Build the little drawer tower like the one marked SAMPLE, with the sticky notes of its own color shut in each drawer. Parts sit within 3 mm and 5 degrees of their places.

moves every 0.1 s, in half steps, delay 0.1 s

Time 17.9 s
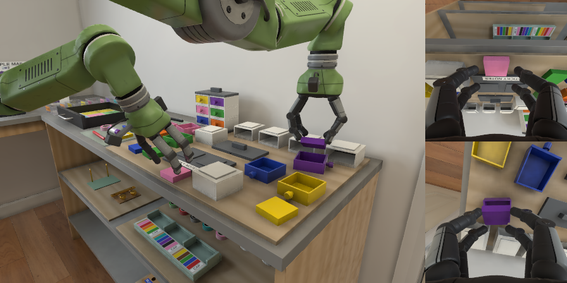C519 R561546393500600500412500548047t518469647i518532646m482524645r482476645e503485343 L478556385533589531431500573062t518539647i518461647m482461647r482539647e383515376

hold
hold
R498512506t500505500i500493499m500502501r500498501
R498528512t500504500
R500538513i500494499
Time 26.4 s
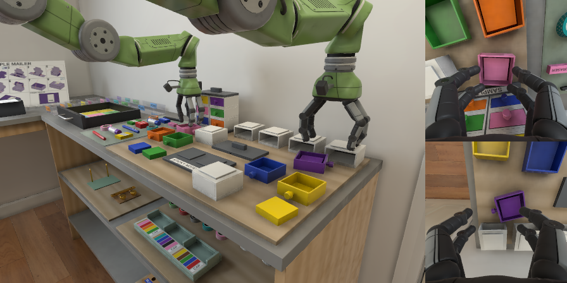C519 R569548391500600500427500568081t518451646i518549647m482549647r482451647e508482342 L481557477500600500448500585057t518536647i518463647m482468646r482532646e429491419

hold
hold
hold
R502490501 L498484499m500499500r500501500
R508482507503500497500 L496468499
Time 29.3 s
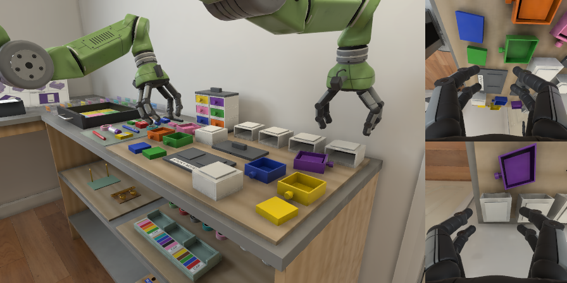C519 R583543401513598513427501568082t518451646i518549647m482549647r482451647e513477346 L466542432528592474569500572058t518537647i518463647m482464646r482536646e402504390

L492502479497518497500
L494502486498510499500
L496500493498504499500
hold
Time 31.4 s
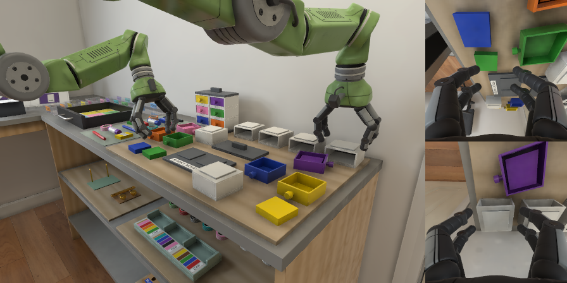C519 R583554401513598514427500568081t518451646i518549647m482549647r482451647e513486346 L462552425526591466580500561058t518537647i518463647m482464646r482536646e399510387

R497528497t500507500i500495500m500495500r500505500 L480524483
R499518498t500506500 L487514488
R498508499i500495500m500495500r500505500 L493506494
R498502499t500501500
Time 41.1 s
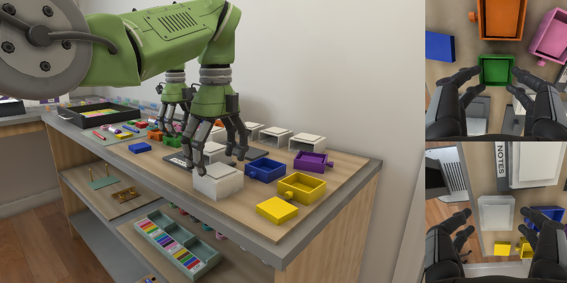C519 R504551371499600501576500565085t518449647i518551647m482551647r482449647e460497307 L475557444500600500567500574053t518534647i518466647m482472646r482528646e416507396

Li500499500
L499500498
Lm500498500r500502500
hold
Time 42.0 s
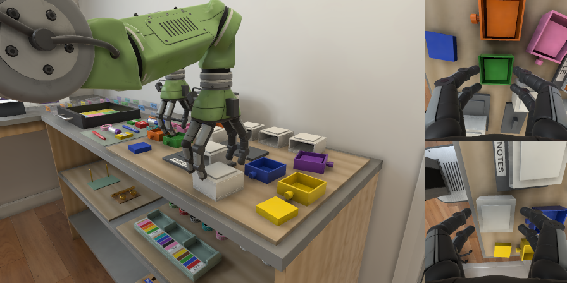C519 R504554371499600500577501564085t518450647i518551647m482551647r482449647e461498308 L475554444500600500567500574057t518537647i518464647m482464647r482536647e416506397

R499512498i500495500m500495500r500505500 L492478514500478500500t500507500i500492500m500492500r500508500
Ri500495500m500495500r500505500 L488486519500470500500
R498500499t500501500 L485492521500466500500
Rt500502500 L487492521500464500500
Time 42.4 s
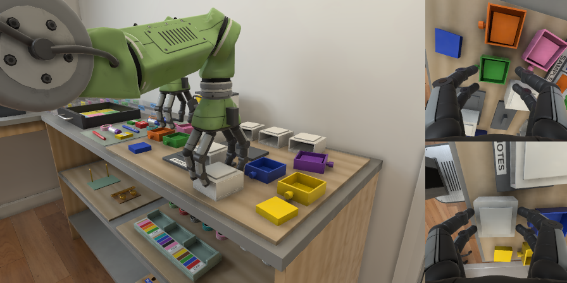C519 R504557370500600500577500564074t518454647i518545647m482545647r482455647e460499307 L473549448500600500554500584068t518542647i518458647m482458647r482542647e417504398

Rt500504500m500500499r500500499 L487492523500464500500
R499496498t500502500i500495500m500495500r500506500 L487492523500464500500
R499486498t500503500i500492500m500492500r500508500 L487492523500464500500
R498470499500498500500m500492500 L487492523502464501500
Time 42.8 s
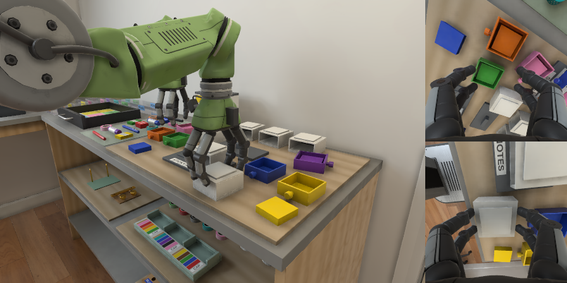C519 R504557370500600500577500564072t518456647i518544647m482544646r482456646e460499307 L471548453500600500529500596072t518543647i518456647m482456647r482544647e417504401

R497446503500492500500e506488508 L487492521502464501500
R496426507500484500500m500494500e509488513 L485492523500464500500
R494428513500472500500e513494521 L485492523500464500500e501498511
R490442518500462500500e514492523 L487492523500464500500
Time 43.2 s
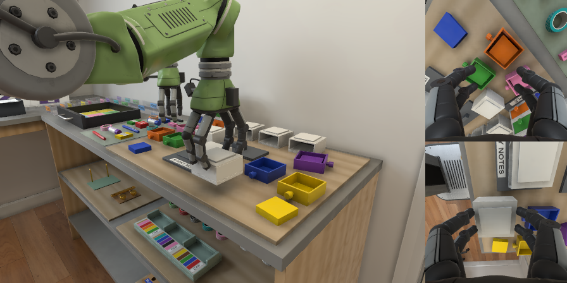C519 R504546371500600500573500569070t518456647i518542647m482542647r482456647e461497308 L468547458500600500501500600072t518543647i518456647m482456647r482544647e417504404

R489466524500450500500e512496522 L487492523500464500500e502496509
R487484528500440500500 L487492521500466500500
R484494531500436500500 L487492521500466500500
R484498531500434500500 L487492523500464500500
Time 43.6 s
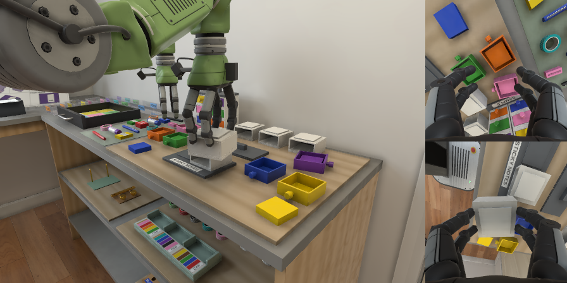C519 R502538377501600500543500590070t518456647i518542647m482542647r482456647e463497313 L465545463500600500474500597072t518543647i518456647m482456647r482544647e417503407

R484498531500434500500 L487492523502464501500
R484498531500434500500e508496523 L487490523502464499500
R484500531500436500500 L487492521501464498500
R484498531502436501500 L488494519500466500500
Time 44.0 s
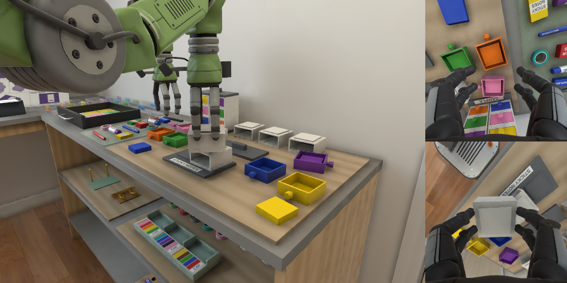C519 R498538385501600500488500599070t518456647i518542647m482542647r482456647e465497319 L462543470500600500446500584072t518543647i518456647m482456647r482544647e417502411

R485498529502434501500e506492523 L488496517500468500500
R485498529500434500500e506492523 L489494515500474500500
R485498529500434500500e505496525 L493496510500482500500
R484500531502434501500e505500525 L496498507500488500500e503500505
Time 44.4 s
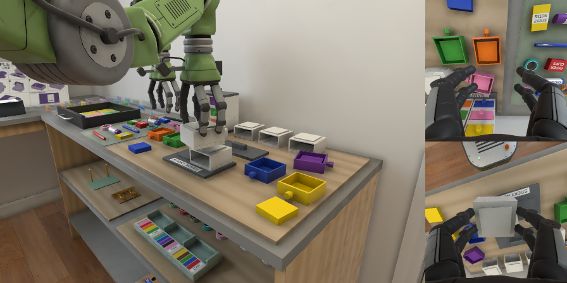C519 R495538392500600500441500581070t518456647i518542647m482542647r482456647e466496324 L460543474500600500429500570072t518543647i518456647m482456647r482544647e417502414

R486498531502434501500
R485498529500434500500
R485498529500434500500
R485498529502434501500e503496526
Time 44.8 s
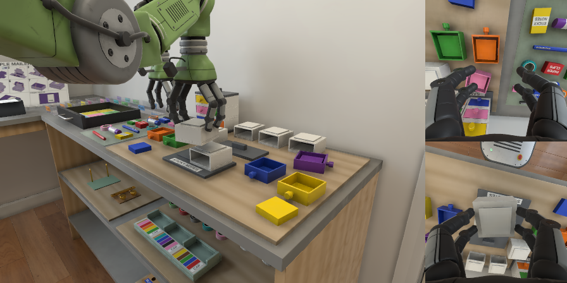C519 R492538398500600500412500548070t518456647i518542647m482542647r482456647e467497328 L460543475500600500426500567072t518543647i518456647m482456647r482544647e417502414

R484498531502434501500e503500526 L499498498e502496501
R485498529502434499500
R485498529501434498500e502498528
R487496529500436500500
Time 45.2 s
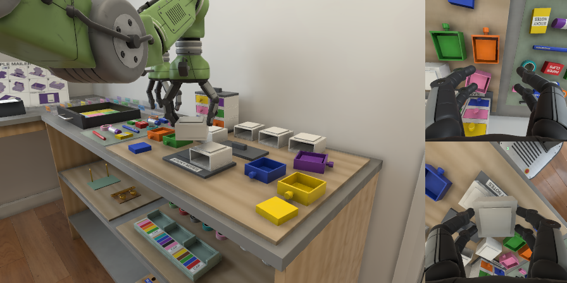C519 R489538405500600500400500499070t518456647i518542647m482542647r482456647e467497334 L460543474500600500426500567072t518543647i518456647m482456647r482544647e417501414

R487498529502436501500
R485500529502438501500
R487506523501446498500
R491518516501458498500
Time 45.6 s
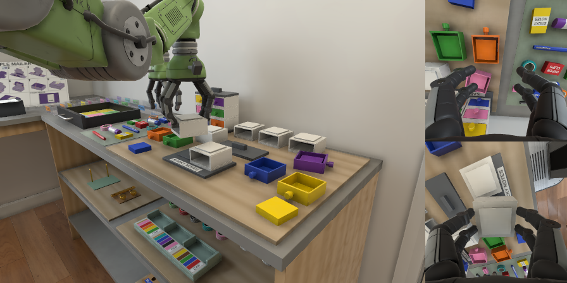C519 R486538412499600500412499453070t518456647i518542647m482542647r482456647e467497340 L460543475500600500426500567072t518543647i518456647m482456647r482544647e417501414

R495536511502472501500
R496548507502482501500
R497544503502488501500
R498530499
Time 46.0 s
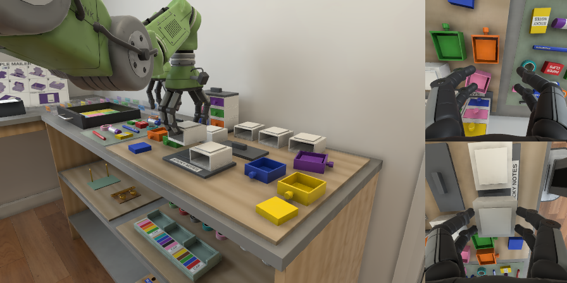C519 R484546416500600500426500433070t518456647i518542647m482542647r482456647e467501342 L460543475500600500426500567072t518543647i518456647m482456647r482544647e417501414

R501512498
hold
hold
hold
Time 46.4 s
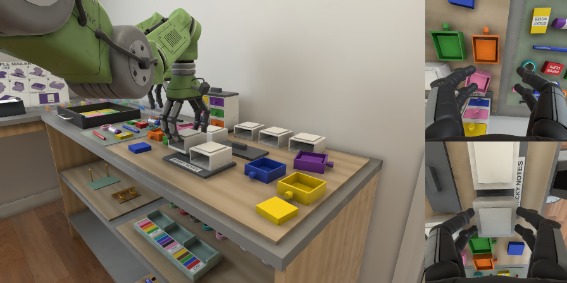C519 R484550416499600500428500431070t518456647i518542647m482542647r482456647e467503342 L460543475500600500426500567072t518543647i518456647m482456647r482544647e417501414

R499498498500498500500
hold
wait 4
R501498496
hold
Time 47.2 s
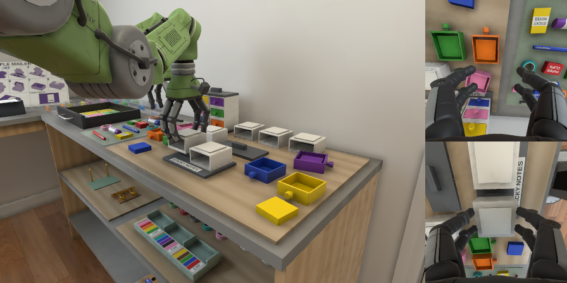C519 R484550416499600500428500430070t518456647i518542647m482542647r482456647e467503342 L460543475500600500426500567072t518543647i518456647m482456647r482544647e417501414

hold
hold
R505504491
R510510486501502498500
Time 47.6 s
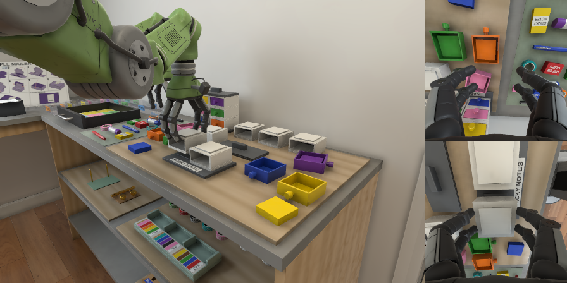C519 R484550416499600500428500430070t518456647i518542647m482542647r482456647e467503342 L460543475500600500426500567072t518543647i518456647m482456647r482544647e417501414

R511510485
R510508486
R507508492
R501508496
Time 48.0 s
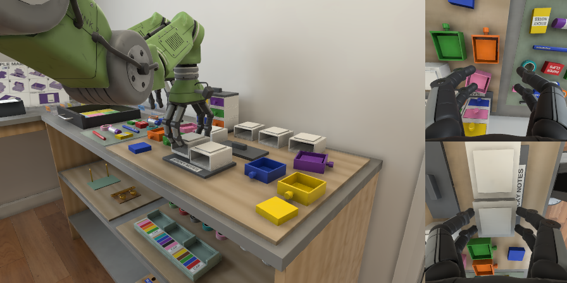C519 R487553413500600500428500431070t518456647i518542647m482542647r482456647e467505339 L460543474500600500426500567072t518543647i518456647m482456647r482544647e417501414

R499508498
R501508498i500496500m500496500r500506500
Rt500501500i500499500m500498500r500502500
R499502498t500499500i500501500m500501500r500499500
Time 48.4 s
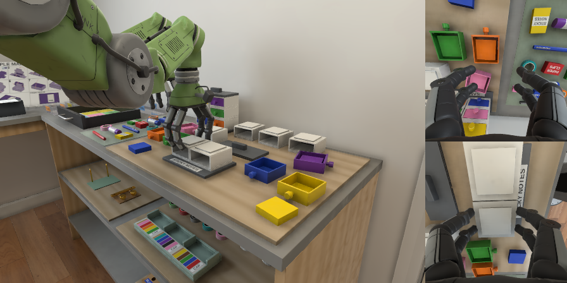C519 R487554413500600500428500431071t518456647i518543647m482543647r482456647e467506339 L460543475500600500426500567072t518543647i518456647m482456647r482544647e417501414

Rt500498500i500501500m500501500r500498500
Rt500498500i500502500m500502500r500498500
Rt500497500i500503500m500503500r500498500
Rt500497500i500504500m500504500r500497500
Ri500504500m500504500
R501496498
R501488498
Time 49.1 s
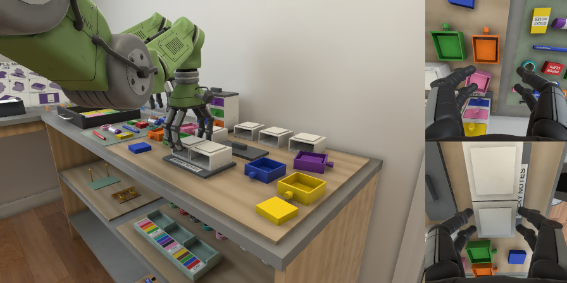C519 R487555413500600500428500431079t518451647i518547647m482547647r482452647e467506339 L460543475500600500426500567072t518543647i518456647m482456647r482544647e417501414

R498476499502500501500
R487464502503502503500
R470458510508502509500t500504500i500498500m500498500r500502500
R448472520513504512500t500506500i500492500m500492500r500505500
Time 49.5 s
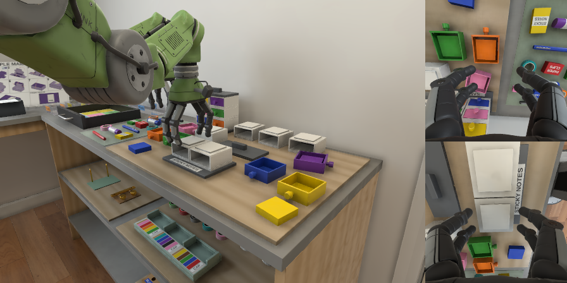C519 R485549414498600503427501432081t518451647i518548647m482548647r482452647e467503339 L460543475500600500426500567072t518543647i518456647m482456647r482544647e417501414

R429490529518504516500i500496500m500496500
R419504532521504521500i500496500m500496500r500505500
R417514533523504521500t500502500i500496500m500496500r500505500
R417522533523506520500t500504500r500505500
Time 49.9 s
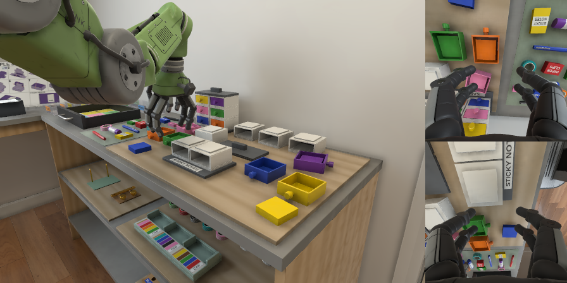C519 R469547421486598516425500434070t518457647i518543647m482543647r482457647e464506337 L460543475500600500426500567072t518543647i518456647m482456647r482544647e417501414

R419526532523506520500t500502500r500503500
R429526529521504519500t500505499i500493499m500493499r500507499
R443524523516502515500t500501500i500498500m500498500r500502500
R462520514512502510500t500505499i500493499m500493499r500507499
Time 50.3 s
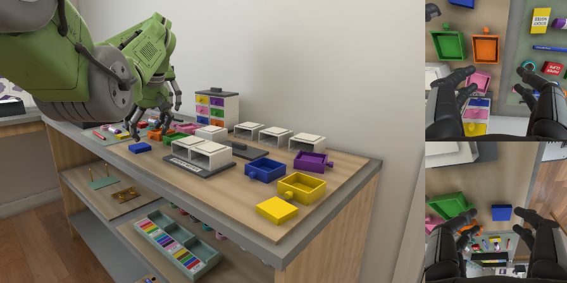C519 R454552428475592530423500437063t518460647i518539647m482539647r482461647e461510334 L460543475500600500426500567072t518543647i518456647m482456647r482544647e417501414

R479514506509502505500t500499500i500502500m500502500r500498500
R491508502t500499500
Ri500504500
hold
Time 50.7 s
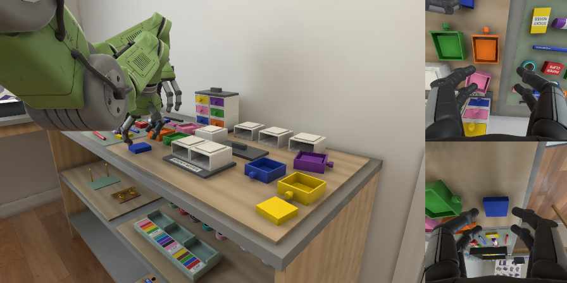C519 R448555431472589536422500438059t518462646i518537646m482537646r482463646e460512332 L460543475500600500426500567072t518543647i518456647m482456647r482544647e417501414

hold
hold
R501512498500498500500
R499524498t500503500i500497500m500497500r500503500
R499526498t500505500i500495500m500495500r500505500
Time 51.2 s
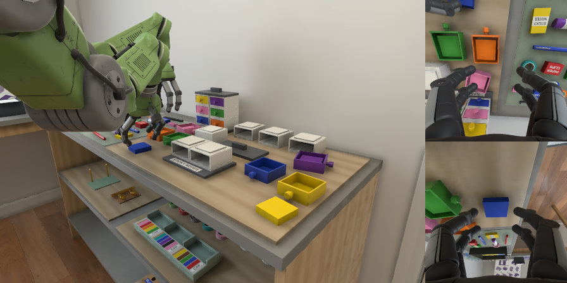C519 R448558431471589535423500437062t518461646i518539646m482538646r482462646e460513332 L460543475500600500426500567072t518543647i518456647m482456647r482544647e417501414

R501522498
R501512498500500500500t500505500i500495500m500495500r500505500
Rt500505500i500495500m500495500r500505500
Rt500501500i500499500m500499500r500501500
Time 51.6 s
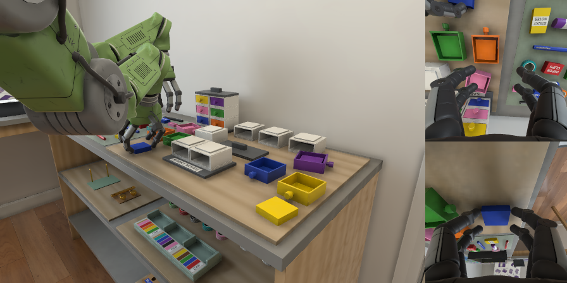C519 R448562431471589535423500437051t518467646i518533646m482533647r482467646e460513332 L460543475500600500426500567072t518543647i518456647m482456647r482544647e417501414

Rt500503499i500494499m500495499r500505499
Rt500504499i500493499m500494499r500506499
R501496498t500505499i500492499m500493499r500506499
R501484496t500505499r500505499
